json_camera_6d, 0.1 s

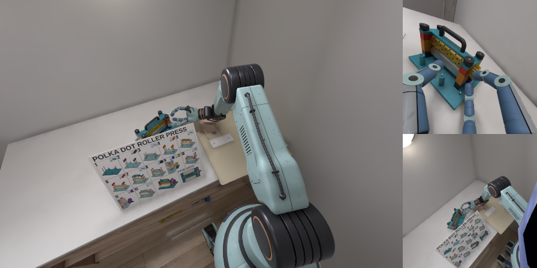R -153 -90 858, -96 9 26, 12 -71 70, 47, tips 0 -62 148, 15 5 145, -15 7 147. Base. Head -26 54. Camera 732, 0 -58 -81
{"arm": {"position": [-0.153, -0.090, 0.858], "rotation": [-0.247, -0.703, -0.667, 0.125, -0.706, 0.697], "gripper": 0.047, "thumb": [0.000, -0.062, 0.148], "index": [0.015, 0.005, 0.145], "middle": [-0.015, 0.007, 0.147]}, "base": [0.000, 0.000, 0.000], "head": [-0.452, 0.948]}

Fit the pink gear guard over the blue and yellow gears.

{"arm": {"position": [-0.149, -0.088, 0.854], "rotation": [-0.248, -0.703, -0.667, 0.121, -0.705, 0.698], "gripper": 0.045, "thumb": [0.000, -0.060, 0.148], "index": [0.015, 0.005, 0.145], "middle": [-0.014, 0.006, 0.147]}, "base": [0.000, 0.000, 0.000], "head": [-0.452, 0.948]}
